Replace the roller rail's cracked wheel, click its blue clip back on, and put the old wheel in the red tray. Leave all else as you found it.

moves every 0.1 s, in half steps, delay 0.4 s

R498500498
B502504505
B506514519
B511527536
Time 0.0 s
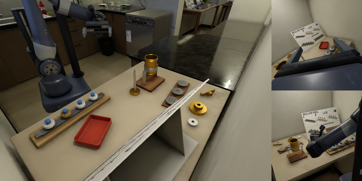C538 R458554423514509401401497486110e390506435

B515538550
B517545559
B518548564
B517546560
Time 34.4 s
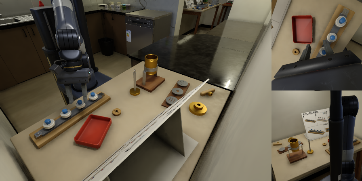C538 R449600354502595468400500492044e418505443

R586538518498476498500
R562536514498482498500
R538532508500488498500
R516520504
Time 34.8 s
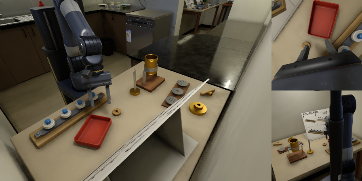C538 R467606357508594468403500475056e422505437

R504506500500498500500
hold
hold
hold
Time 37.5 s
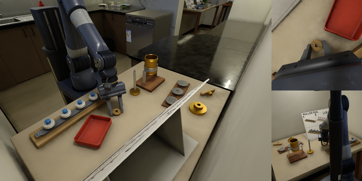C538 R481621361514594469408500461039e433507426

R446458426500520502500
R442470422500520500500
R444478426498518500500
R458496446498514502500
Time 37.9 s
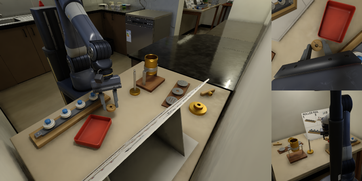C538 R476608353511594467404501470039e428506430

R476510468500510502500
R490512486500504500500
hold
hold
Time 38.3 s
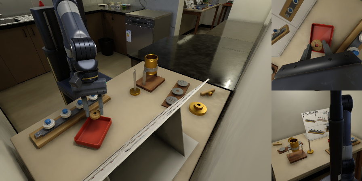C538 R465602339507594467402501482039e427507426

hold
hold
hold
hold
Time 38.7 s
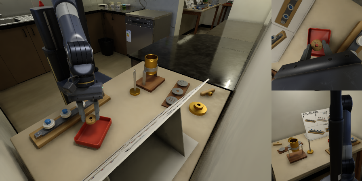C538 R462604335505594466401500486039e428507423

hold
R500526502
R498554504
R498564502
R498556500
R500546502
R500530502
R500514502
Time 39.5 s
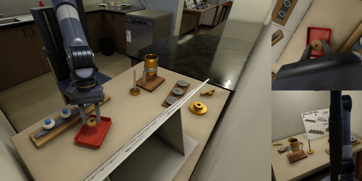C538 R462610335505594466401500487039e429508420

hold
hold
R498498500500500500514
R498500500500500500511
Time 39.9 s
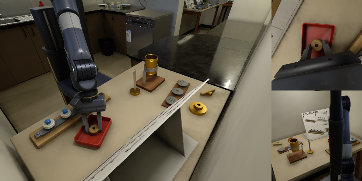C538 R462619335505594466401500487039e431510415

hold
hold
R500498500
hold
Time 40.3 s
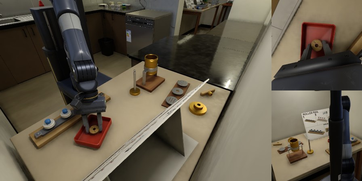C538 R462620335505594466401500486042e432510415

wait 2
R500474500
R498448500500500500506
R498424502
R498414502500500500515
R500404500
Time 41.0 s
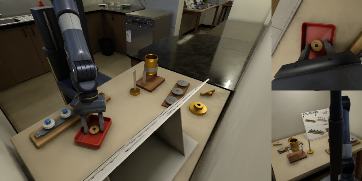C538 R462620335505594466401500486050e432510414

R500406500500500500505
R500422500
R500446500
R500472500
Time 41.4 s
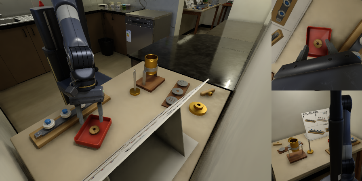C538 R462606335505594466401500486065e428507422

hold
hold
hold
hold
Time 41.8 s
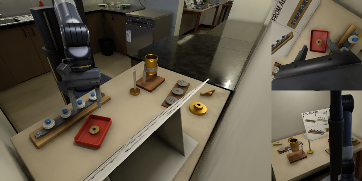C538 R462589335505594466401500486070e425506429

hold
hold
hold
hold
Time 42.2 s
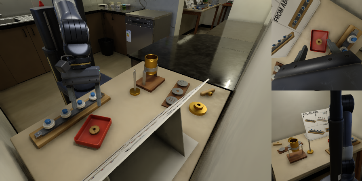C538 R462588335505594466401500486070e425506429

hold
hold
hold
hold
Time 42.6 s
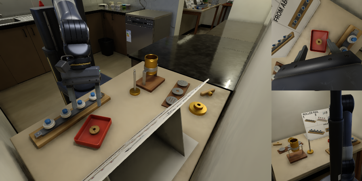C538 R462588335505594466401500486070e425506429

done
